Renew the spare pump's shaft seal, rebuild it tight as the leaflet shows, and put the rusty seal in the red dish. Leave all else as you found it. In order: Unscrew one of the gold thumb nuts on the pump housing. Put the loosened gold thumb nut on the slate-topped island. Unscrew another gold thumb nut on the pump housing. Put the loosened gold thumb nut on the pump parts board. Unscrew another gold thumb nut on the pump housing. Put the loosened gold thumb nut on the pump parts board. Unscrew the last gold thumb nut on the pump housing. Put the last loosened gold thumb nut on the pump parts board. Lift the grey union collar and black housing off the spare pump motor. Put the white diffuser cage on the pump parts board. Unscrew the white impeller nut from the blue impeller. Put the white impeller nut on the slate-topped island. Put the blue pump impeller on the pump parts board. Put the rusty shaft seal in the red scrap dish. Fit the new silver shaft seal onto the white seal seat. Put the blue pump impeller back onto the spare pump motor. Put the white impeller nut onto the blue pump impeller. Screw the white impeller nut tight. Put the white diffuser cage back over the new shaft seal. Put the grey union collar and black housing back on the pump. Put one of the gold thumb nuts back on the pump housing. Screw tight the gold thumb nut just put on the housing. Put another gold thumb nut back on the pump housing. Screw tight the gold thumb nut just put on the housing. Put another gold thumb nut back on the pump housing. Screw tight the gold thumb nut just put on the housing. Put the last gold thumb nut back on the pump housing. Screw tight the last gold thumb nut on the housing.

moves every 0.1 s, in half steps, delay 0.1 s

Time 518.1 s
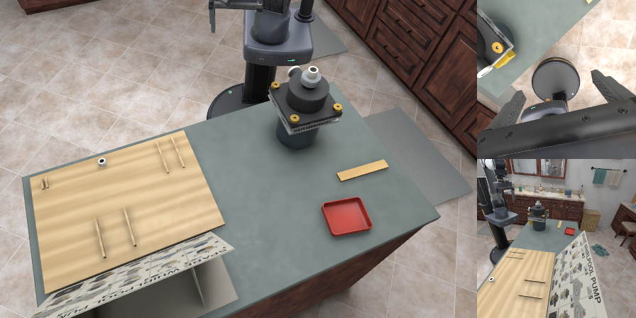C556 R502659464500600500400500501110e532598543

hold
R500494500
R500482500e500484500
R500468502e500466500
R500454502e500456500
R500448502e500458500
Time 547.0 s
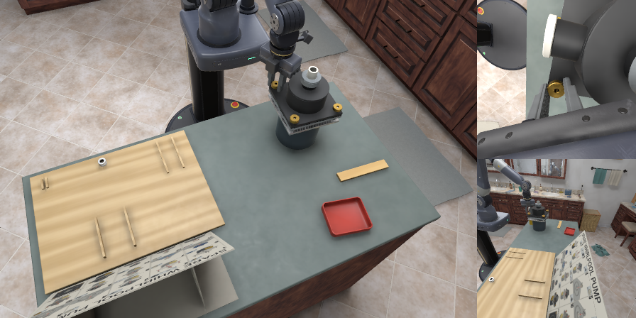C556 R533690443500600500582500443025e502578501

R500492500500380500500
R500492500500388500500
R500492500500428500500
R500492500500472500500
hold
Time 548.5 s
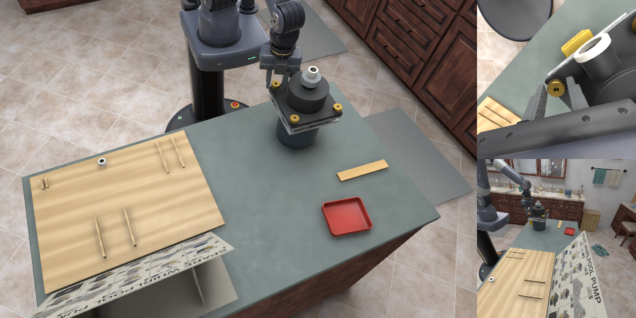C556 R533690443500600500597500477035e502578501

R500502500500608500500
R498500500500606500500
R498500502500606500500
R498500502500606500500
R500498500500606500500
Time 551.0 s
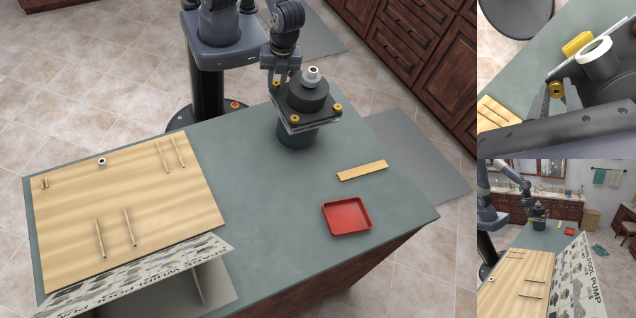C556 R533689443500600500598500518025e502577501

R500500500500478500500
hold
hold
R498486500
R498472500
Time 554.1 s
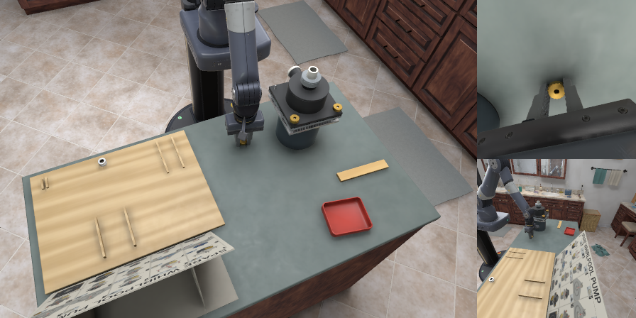C556 R510733422500600500402500480026e501601462

R500500500
hold
hold
hold
R500478502
R500454500498502500500
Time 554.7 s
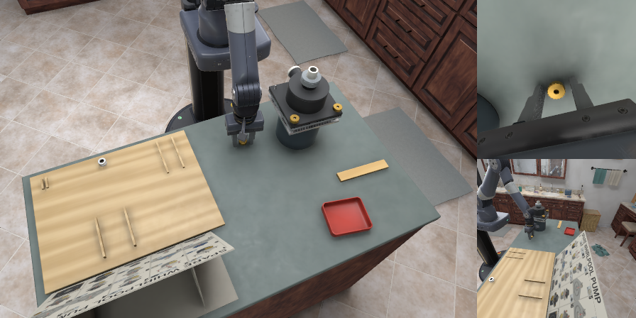C556 R510733422500600500402500480043e501601462

R499428494498516500500
R499410486500532500500
R503390474500548500500
R511378463500562500500
R527374454500574500500
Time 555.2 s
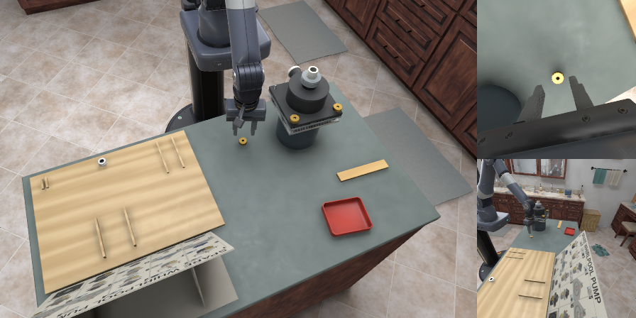C556 R511710417500600499400500508043e498589476

R542380451502584500500
R563392449502594498500
R583404450500602498500
R602428458500606500500
R618448467500608500500
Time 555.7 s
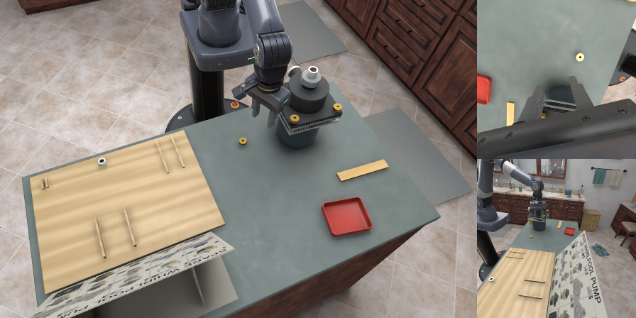C556 R527681404500600500440500580043e505589477

R627474483500602500500
R632494502498596500500
R627510528498588500500
R621516549498580498500
R596518571500566498500
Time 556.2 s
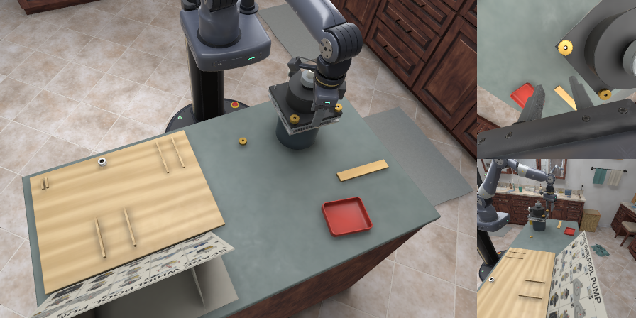C556 R559677403499600500518500598043e518596474

R572514583500554498500
R543506573500538498500
R525502553500524500500
R509500528500512500500
hold
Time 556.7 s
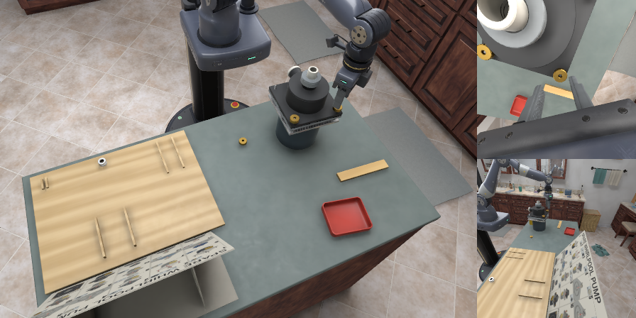C556 R577680422499600500560500580043e525593483

hold
hold
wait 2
R495498503
hold
hold
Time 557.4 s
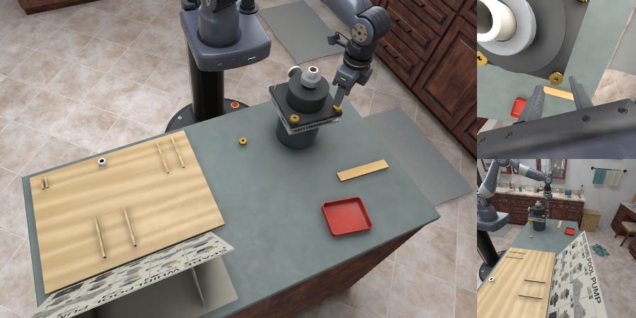C556 R577680423500600500560500580043e525593483

hold
R498518500
R498540500
R498548500
R498542500500500500460
R498522500498500500460
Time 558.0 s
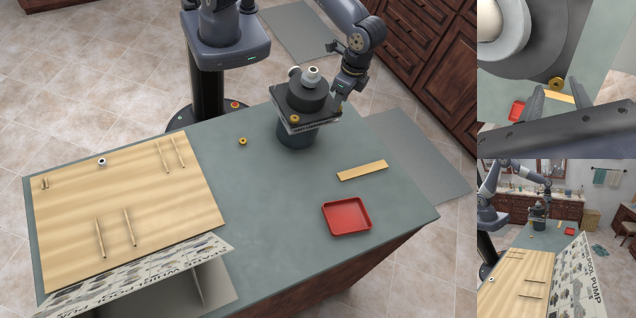C556 R577689422500600500560500580042e527595481

R498506502500500500462
hold
hold
hold
R498498502500492498500
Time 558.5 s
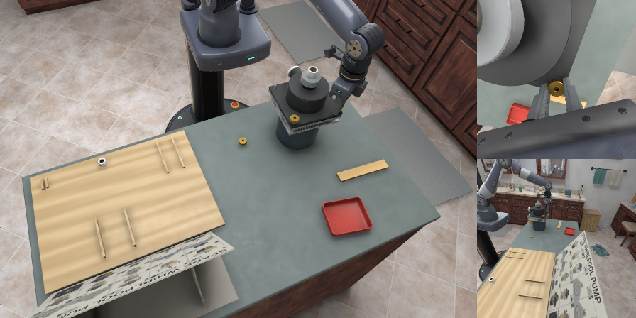C556 R577691422499600500560500580024e527595481

R498496502500450498500
R498494502500404500500
R498492502500384500500
R498490502500382500500
R498488502500380500500
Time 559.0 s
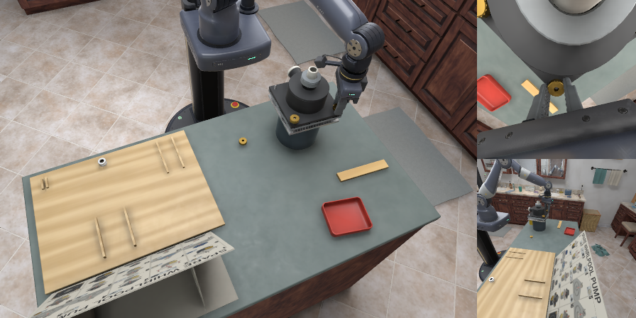C556 R577691422500600500483500599024e527595481

R498488502500382500500
R498488502500380500500
R498488502500380500500
R498490502500380500500
R498490502500382500500
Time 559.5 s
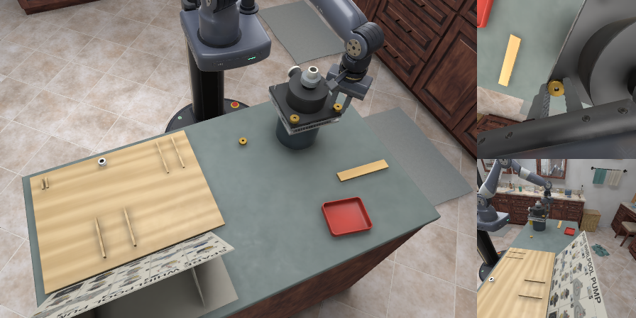C556 R577691423500600500408500539024e526595481

R498490502500380500500
R498490500500380500500
R498490500500378500500
R498490500500380500500
R498490502500380500500
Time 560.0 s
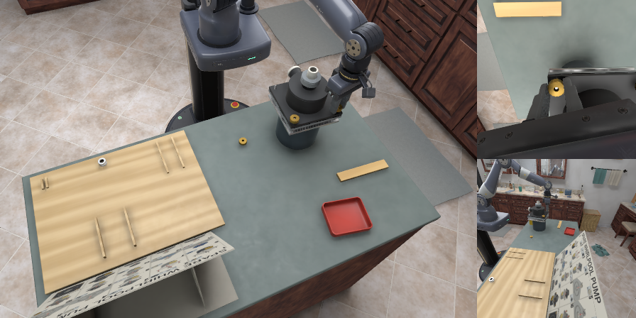C556 R577690423500600500425500434024e526595481

R498490502500378500500
R500490502500380500500
R500490502500380500500
R500490502500380500500
R500490502500378500500
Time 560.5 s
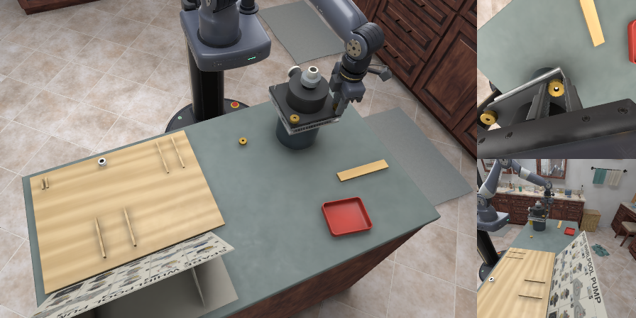C556 R577690422500600500527500404024e526595481

R498490502500378498500
R498490502500380498500
R498490502498380500500
R498492502498380500500
R498492502500380500500
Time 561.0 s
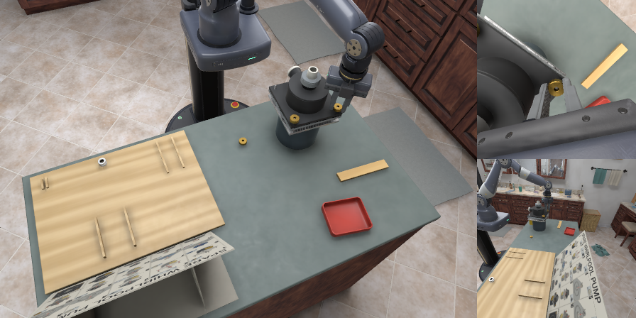C556 R577690422500600500599500483023e526595481

R498492502500388500500
R498492502500428500500
hold
R498492502500496500500
hold
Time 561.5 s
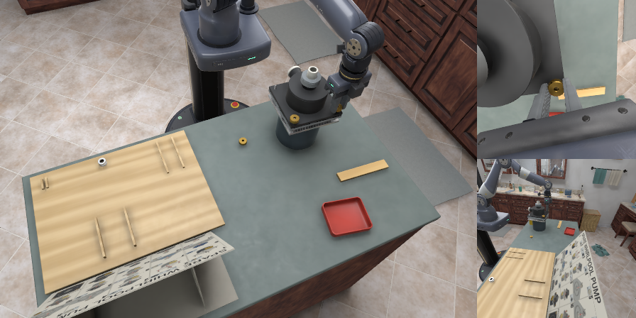C556 R577690422500600500589500547023e526595481

R498492502500500500511
hold
hold
hold
R498502502500508500500
R498502502500550500500
